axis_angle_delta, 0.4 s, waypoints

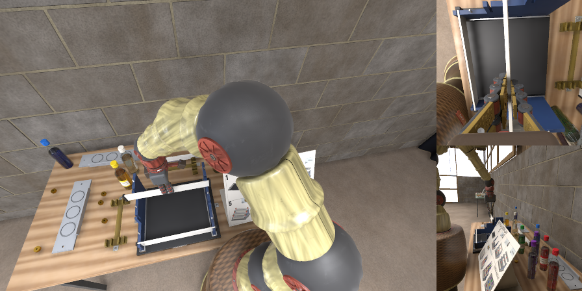R 463 145 998, 3 -1 -100, 95 -32 3, 5. Base. Camera 41 155 1722, 55 -32 -77, -50 -87 0

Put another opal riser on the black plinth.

position: -3.3 1.1 -6.1; rotation: 0.49 0.87 -0.06 0.6; gripper: 0.0
base: 0.0 0.0 0.0
